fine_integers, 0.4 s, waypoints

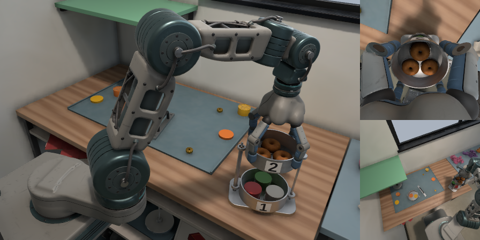R 426 -386 187, 0 0 -100, -38 -92 0, 125, tips 0 -72 158, 71 0 158, 0 72 158, -72 0 158. Base. Camera -223 -524 667, 70 46 -55, 56 -83 2
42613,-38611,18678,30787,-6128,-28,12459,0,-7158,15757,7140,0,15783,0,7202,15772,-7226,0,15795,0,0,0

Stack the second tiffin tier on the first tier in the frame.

42615,-38592,11548,30786,-6129,-20,10964,0,-5049,15754,3739,-100,15583,0,3718,15571,-3827,-100,15595,4,0,0
